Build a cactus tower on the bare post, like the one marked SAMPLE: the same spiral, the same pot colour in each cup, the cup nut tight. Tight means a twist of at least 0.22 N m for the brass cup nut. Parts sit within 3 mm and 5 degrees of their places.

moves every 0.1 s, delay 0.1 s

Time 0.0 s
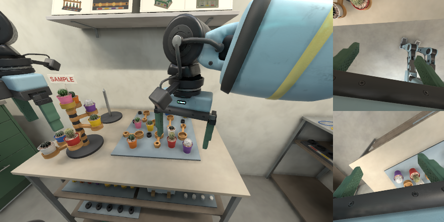C527 R509550301500600500407500538110e569509255 L416542307500600499593500463110e367504250 E522527

hold
R500498500 L500498500
R500492500e500501503 L500493500e498497502
R499484499e500498504 L500485499e497491502
R500479500501500500500e499492503 L500479499501500500500e498485501
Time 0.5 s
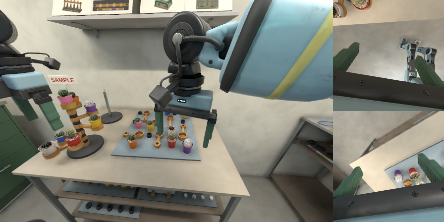C527 R509550302500600500407500538110e569512257 L416542307500600500593500463110e367505251 E522527

R500475500e497488501 L500475499e499482500
R500474500e496486500 L500474500e500480500
R500477499e497485500 L500477500e500480500
R500479500e497484499 L500480500e499480500
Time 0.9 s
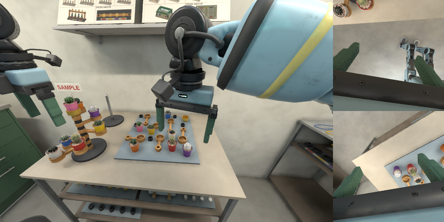C527 R510548304500600501407500538110e569515259 L417540309500600500593500463110e368505254 E522527

R500479500e497482498 L500480500e499480499
R499481500e497483498 L499481500e499480499
R500481499e497483498 L499480499e499479498
R500480500501500499500e497482497 L500480500501500499500e499479498
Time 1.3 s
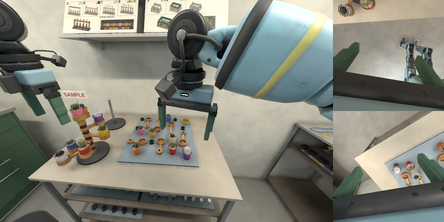C527 R511548307500600501407500538110e569517261 L418541312500600500593500463110e369506256 E522527

R500479500e496481497 L501479500e499478498
R500480500500500500500e496482496 L500480500500500500500e500477499
R500481500e497482496 L500480500e500476499
R500483500e496483496 L500482501e500476500
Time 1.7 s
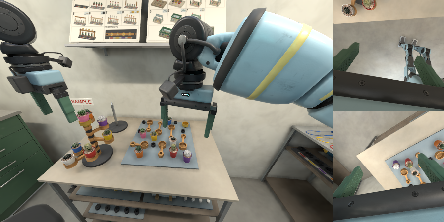C527 R513549310501600501407500538110e569520264 L419542316500600501593500463110e370507259 E522527

R500486501499500500500e496484495 L500486501e499476500
Re497492497 L501494501499500500500e500484502
R500502502499500501500 L501500502
L500503502499500500500
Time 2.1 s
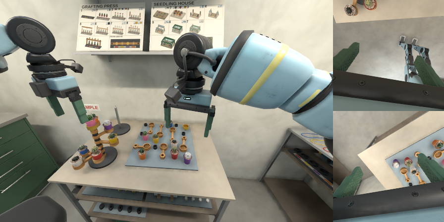C527 R515555316500600500407500538110e570524267 L422547322500600499593500463110e372507265 E522527

hold
L500497499
hold
E495501
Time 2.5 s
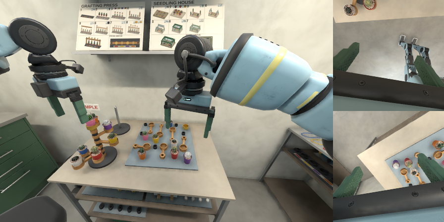C527 R515555316500600500407500538110e570523267 L422547322500600499593500463110e372507265 E522527

E476506
E445513
E411521
E382527
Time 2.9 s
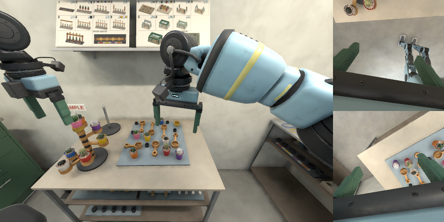C529 R503554317500600500403500526110e563522276 L409546311500600499597500476110e368506248 E515529

E366531
E365531
E380528
E407521
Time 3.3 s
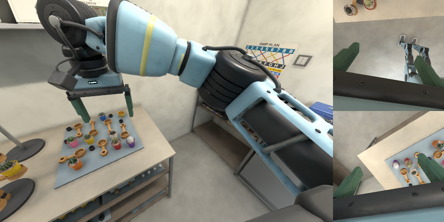C537 R447550303500600500406500465110e520518304 L374542244500600499593500536110e376502168 E479537

E443513
hold
hold
hold
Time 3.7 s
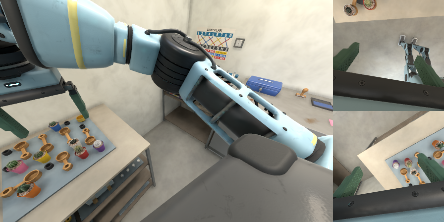C540 R432549292500600500415500448110e504517307 L372541220500600499584500554110e389501146 E468540

hold
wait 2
R510506509500509499497e512495508 L509503505500492500500
R520512518499518499500e525492517 L517506510500485500500
R531517528498527500495e536497526 L521507513500483500500
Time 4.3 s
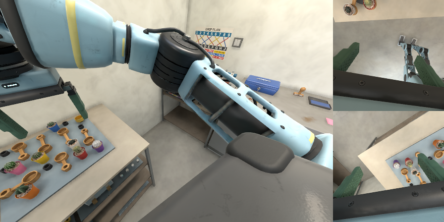C540 R435551294501600500411501455107e509516311 L375542221500600500580500560110e391499147 E468540

R537522533497534500490 L519506512500484500500
R539525536497537500500 L511504507500490500500
R539525536497537499495
R539524536497537500500
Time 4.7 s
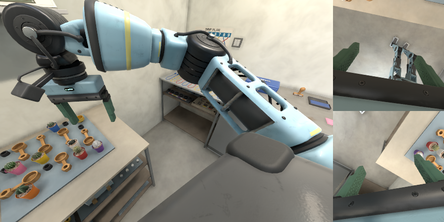C540 R447559306500600497400499496097e522519321 L381544224500600499568501574110e392495149 E468540

R539524536497538501494
R539525536497538501500
R539525537498537501495e548512511
R539525537498537501500e547509507
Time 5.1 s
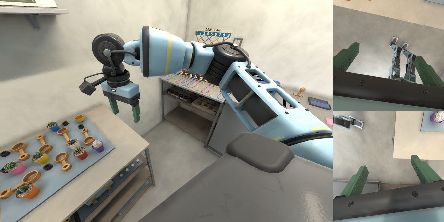C540 R464570322496600493413500550086e543525330 L381544224500600500568500574110e392495149 E468540

R539524537498538502495
R539524537499538502500
R539525538499537502495
R538525538499537503500
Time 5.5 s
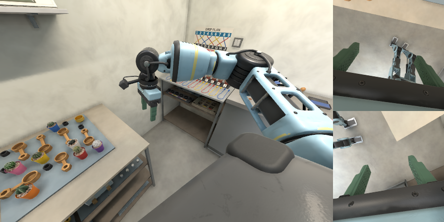C540 R481580338490599495454500589076e563530332 L381544224500600500568500574110e392495149 E468540

R539525538499537503494
R539525538500538503500
R539524538501537502495e530508492
R539525539501537502500
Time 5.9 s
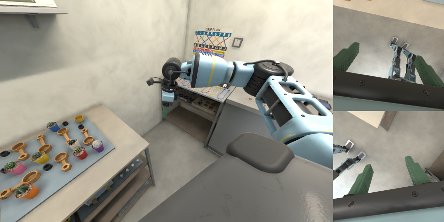C540 R500593356484599502515500599060e583537329 L381544224500600500568500574110e392495149 E468540

R539524540501538503495
R541526539502538502500
R541525539502537502494
R541525539502537502500
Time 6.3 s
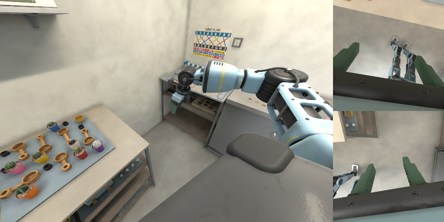C540 R518604373485598513565500576049e592542325 L381544224500600499568500574110e392495149 E468540

R541524539503537502496
R540524537503537501500e503505499
R538523535503535501497
R531518529502528500500
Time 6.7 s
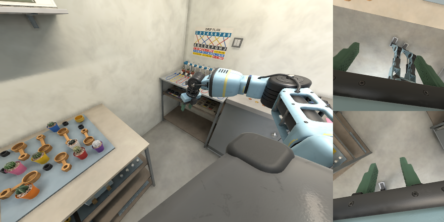C540 R533613387491597522593500537045e594544324 L381544224500600499568500574110e392495149 E468540

R522512521502520500500
R511507511502511500500
hold
hold
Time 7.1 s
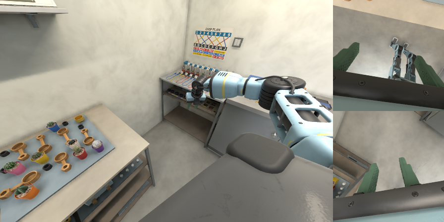C540 R544619396498597526600500505042e593546325 L381543224500600499568500574110e393495148 E468540

hold
hold
B502502505
B506507513
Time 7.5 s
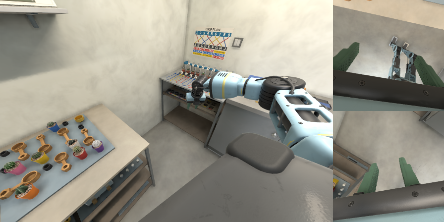C540 R544619396499596526600500505042e592546325 L381544224500600499568500574110e392495148 E468540

B511512522
B516517530
B520521539
B523526547
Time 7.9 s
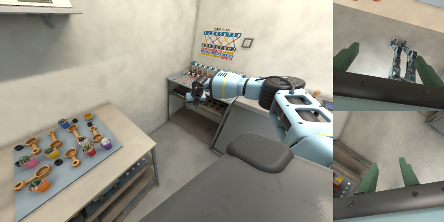C540 R543619396498596526600500505042e589546327 L381543224500600499568500574110e392495147 E468540

B525529553
B528533559
B530535564
B532538568
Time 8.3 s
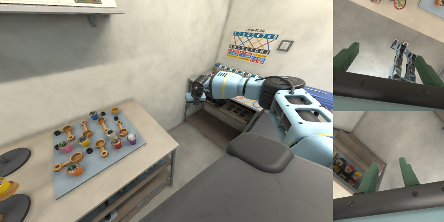C540 R543619396499596526600500505042e587546328 L381543224500600500568500574110e391495146 E468540

B534539570
B534540571
B534540572
B533540571
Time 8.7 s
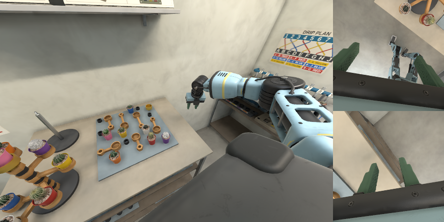C540 R543619396499596526600500505042e586546328 L381543224500600500568500574110e391495145 E468540

B532538568
B531536565
B529533560
B526530555
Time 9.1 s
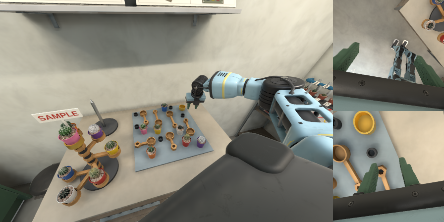C540 R544619396499596526600500505042e588546327 L381544224500600500568500574110e392495146 E468540

B523527549
B520523541
B517518533
B513513525
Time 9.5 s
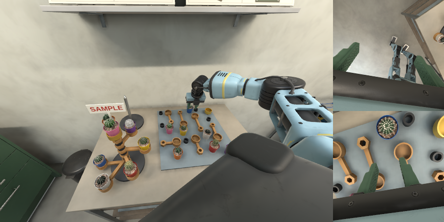C540 R544619396499596526600500505042e591546326 L381544224500600500568500574110e393495147 E468540

B508508516
B503504507
hold
hold
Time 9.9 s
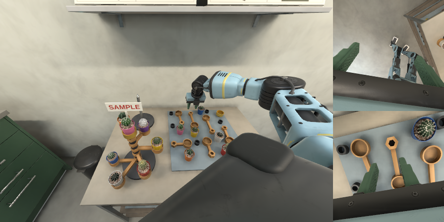C540 R544619396499596526600500505042e593546325 L381544224500600499568500574110e393495148 E468540

hold
hold
hold
hold
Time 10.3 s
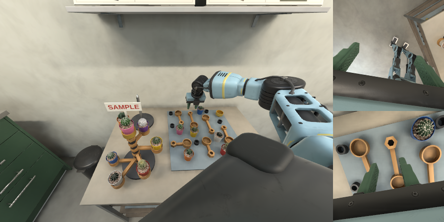C540 R544619396499596526600500505042e593546325 L381544224500600499568500574110e393495148 E468540

hold
hold
hold
R502514503
R505530505500501500500
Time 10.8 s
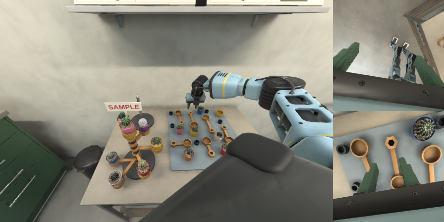C540 R544619396499596527600500505042e593546325 L381544224500600499568500574110e393495148 E468540

R506542507
R506544508500501500500
R504539505
R502530502
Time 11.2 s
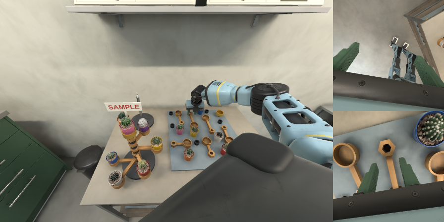C540 R546637399499597526600499504042e588553327 L381544224500600499568500574110e393495148 E468540

R501516500
hold
R500500500
R500500501500500500460
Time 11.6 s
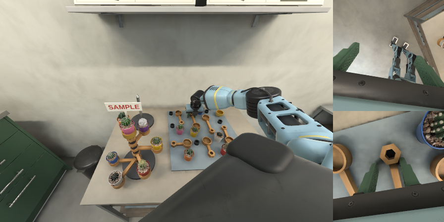C540 R547642399499597526600500504042e586557327 L381543224500600499568500574110e393495148 E468540

R500500501500500500460
R500500500500500501463
hold
R500500500
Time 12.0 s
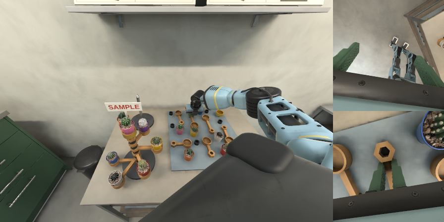C540 R547643399499597526600500504013e586557327 L381544224500600499568500574110e393495148 E468540

hold
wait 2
R498487501
R493475501500502500500
R477471504499506500500
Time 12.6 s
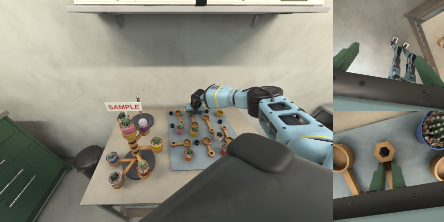C540 R546639400499596526600500504013e586556327 L381544224500600499568500574110e393495148 E468540

R461476507499510499500e467490512
R450479509500513499500
R447481509500514499500
R445485503500515500500
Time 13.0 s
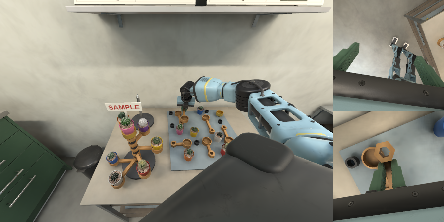C540 R526628403504597525599500485013e570552332 L381544224500600499568500574110e393495148 E468540

R445489495500516500500
R450497481500517500500
R456505469500517500500
R465513459500516500500
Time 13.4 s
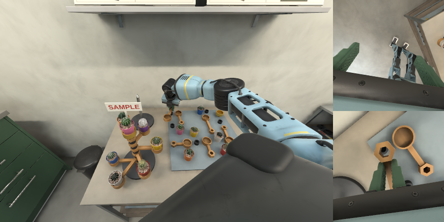C540 R507626398509597524593500465013e556552333 L381544224500600499568500574110e393495148 E468540

R472518454500515500500
R478520453500513500500e493502499
R480519455499512500500
R484515464499510500500
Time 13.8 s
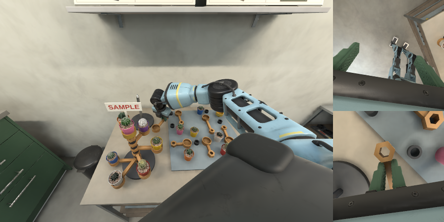C540 R495633379514596522584500446013e551553333 L381544224500600499568500574110e392495149 E468540

R489513473499507500500
R494506486500504500500
R498502495
hold
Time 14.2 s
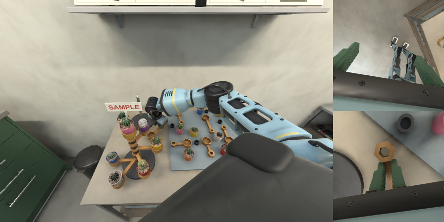C540 R491638370516596521579500438013e548555332 L381544224500600499568500574110e392495149 E468540

R500500500
R500501501
R501509501
R501517501
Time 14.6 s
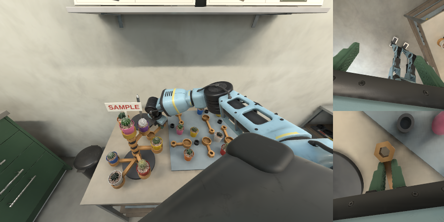C540 R491639370516597521579500438013e547556332 L381544224500600499568500574110e392495149 E468540

R501519501500501501500
R500514501500501501500
R500507500
R500502500
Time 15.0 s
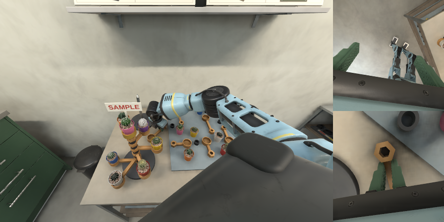C540 R491645370516597520578500438013e546559331 L381544224500600499568500574110e392495149 E468540

hold
hold
R500501500500500500525
hold
hold
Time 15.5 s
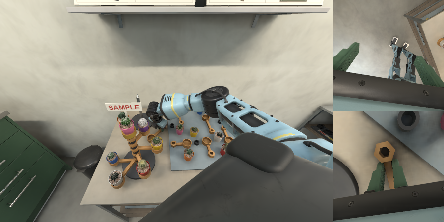C540 R491645370516597521578500438024e546559331 L381544224500600499568500574110e392495149 E468540

hold
hold
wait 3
R500486500500498500500
R500473501499494500500
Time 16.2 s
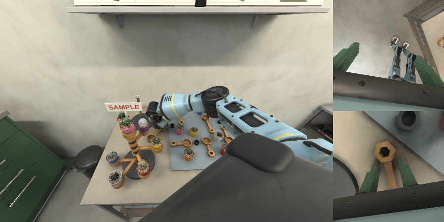C540 R491645370516597520578500438038e546559331 L381544224500600499568500574110e393495149 E468540

R499473502499483501500
R499484500498472501500
R499490500497466501500
R498492501497464501500e515492502
